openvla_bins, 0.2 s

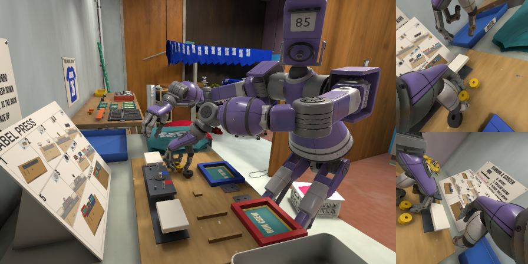R -177 8 865, -35 93 8, -39 -6 -92, 45, tips 15 17 124, 24 77 125, 6 77 125, -10 40 66. L -66 122 803, -3 96 28, 100 4 -3, 29, tips 15 -25 124, 24 -68 125, 6 -69 125, -10 -40 67. Base. Camera 390, 3 -96 -29

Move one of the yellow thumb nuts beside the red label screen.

128 128 128 128 128 128 121 128 128 128 128 128 128 128 128 128 128 128 128 128 128 128 128 128 128 61 128 126 128 128 130 128 128 129 128 128 128 128 128 128 128
